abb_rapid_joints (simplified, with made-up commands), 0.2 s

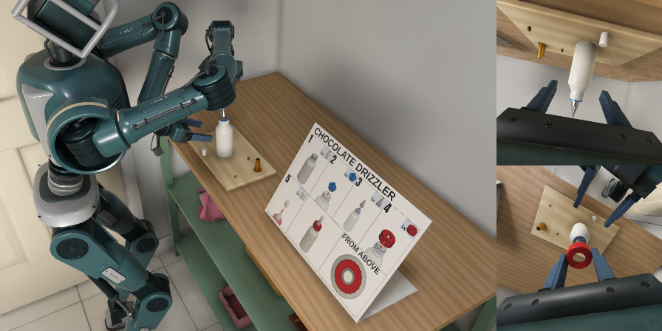R joints 108 7 -94 81 -72 91 -157, 448 35 226, 0 -1 -100, -77 64 0, 42. L joints 114 -14 -128 130 -129 100 -22, 372 21 127, 89 12 -44, -13 99 0, 76. Torso joints 419. Base. Camera 103 -1169 965, 26 73 -63, 94 -33 0
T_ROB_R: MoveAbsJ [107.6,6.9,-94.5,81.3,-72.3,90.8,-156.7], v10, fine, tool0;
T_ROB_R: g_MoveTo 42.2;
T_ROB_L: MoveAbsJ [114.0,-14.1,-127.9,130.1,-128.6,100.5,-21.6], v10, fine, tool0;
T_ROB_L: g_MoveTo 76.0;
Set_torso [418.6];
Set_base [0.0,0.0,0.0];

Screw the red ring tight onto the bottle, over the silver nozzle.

T_ROB_R: MoveAbsJ [107.4,6.6,-94.5,81.2,-72.5,90.5,-156.5], v20, fine, tool0;
T_ROB_R: g_MoveTo 36.3;
T_ROB_L: MoveAbsJ [109.5,-17.5,-138.1,127.6,-139.2,104.3,-17.5], v300, fine, tool0;
